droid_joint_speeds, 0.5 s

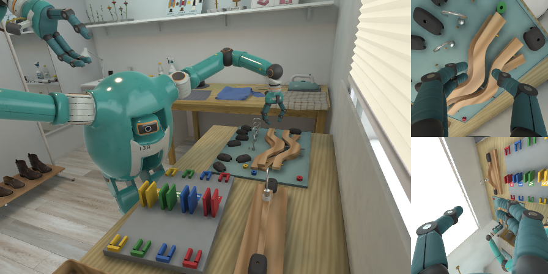R joints 116 108 -25 112 -58 89 41, 360 -271 542, 68 42 -60, -65 -4 -76, 60, tips 0 -39 146, 12 38 147, -12 38 147. L joints 89 111 -79 99 -75 77 66, 409 532 125, 1 1 -100, 54 84 1, 43, tips 0 31 146, 12 -29 147, -12 -29 147. Torso joints 424. Base. Camera 1004 -512 563, -66 63 -40, 71 70 -7

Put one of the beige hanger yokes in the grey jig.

[0.23, -0.69, -0.73, -0.15, -0.16, 0.04, 0.35, 0.53, 0.000, 0.000, 0.000, 0.000, 0.000, 0.000, 0.000, 0.000, 0.000, 0.00, 0.01, 0.00, 0.01, 0.00, 0.00, 0.00, 0.66, 0.000, 0.000, 0.000, 0.000, 0.000, 0.000, 0.000, 0.000, 0.000, -0.002, 0.000, 0.000, 0.000]
